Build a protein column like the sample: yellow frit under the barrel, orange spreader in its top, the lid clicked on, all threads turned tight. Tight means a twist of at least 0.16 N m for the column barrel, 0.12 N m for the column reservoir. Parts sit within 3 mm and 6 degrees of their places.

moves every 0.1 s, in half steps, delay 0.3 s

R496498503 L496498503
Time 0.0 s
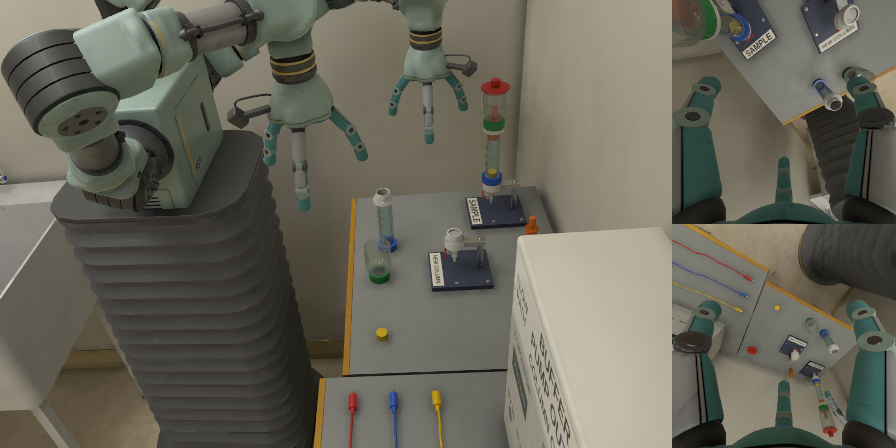C537 R476613439500600500508500600142t500418647i571541647m429541647e419553397 L526640524500600500492500400142t500582647i571459647m429459647e486585582

hold
R496498499
R496496490500504498500
R493496481498506498500
R491496471497510496500
R486498464497512496500e474500490
R485498454497514494500e468502487
R482498446497516494500e459502486
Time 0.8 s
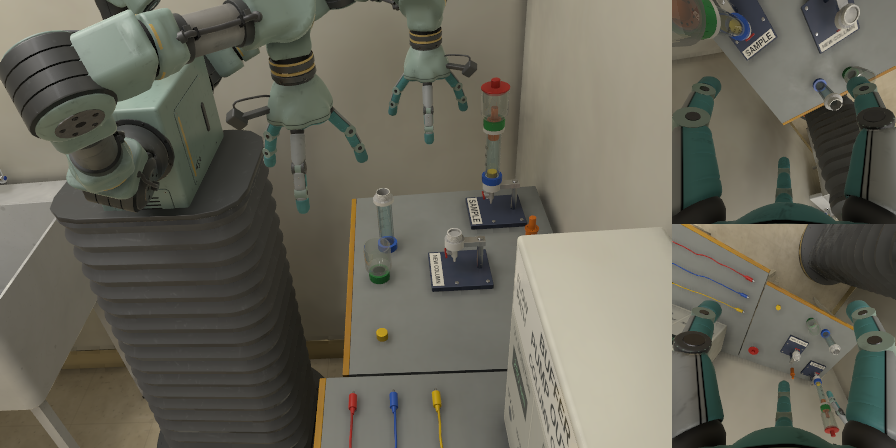C537 R475613437501600500510500599142t500418647i571541647m429541647e417554395 L526640524500600500492500400142t500582647i571459647m429459647e486585582

R479500441497518494500e456508480
R473504433499522494500e452512477
R469506430499524494500e448516476
R464510425499524494500e441520473
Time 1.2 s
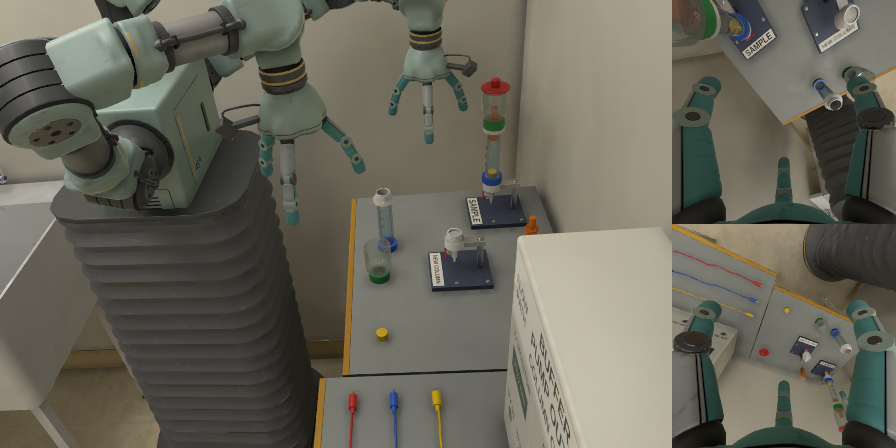C537 R473613430503600498517501599142t500418647i571541647m429541647e412554393 L526640524500600500492500400142t500582647i571459647m429459647e486585582

R460516423501524496500e441526473
R456522424503526495500e439532469
R454530426503526495500e439538469
R453536430505524495500e438546467
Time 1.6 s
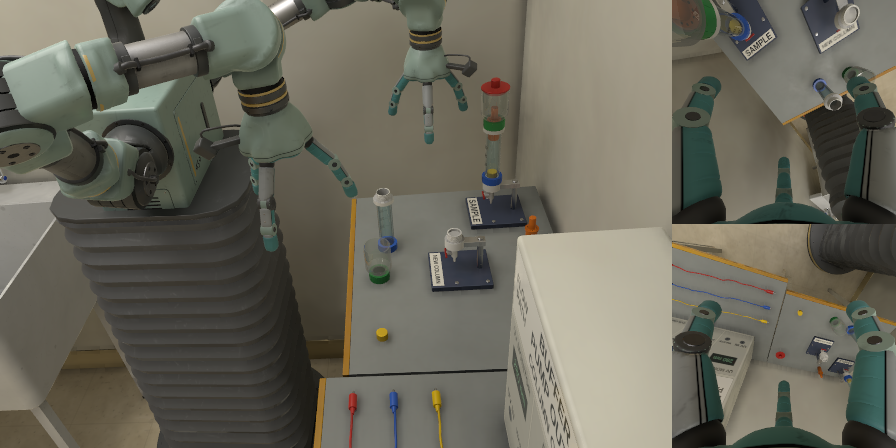C537 R468615416507600498532500595142t500418647i571541647m429541647e399558387 L526640524500600500492500400142t500582647i571459647m429459647e486585582

R451546435506522497500e442552466 L498498502
R450554441510522498500e446560466
R452562451510520498500
R457570460512518500500
